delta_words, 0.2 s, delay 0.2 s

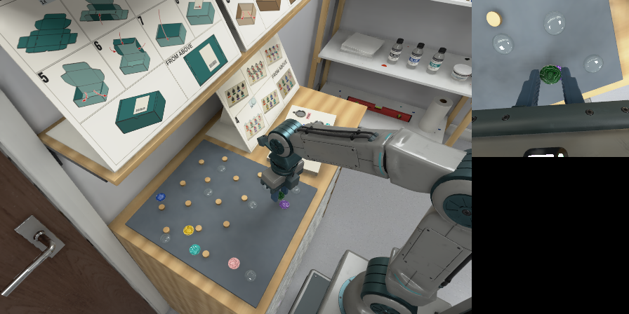R 99 707 466, 0 100 -1, 78 1 62, 29. Base. Camera 763, -3 76 65, 100 4 0

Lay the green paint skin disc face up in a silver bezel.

R right 23 up 5 away 95 tipaway 0 close 6
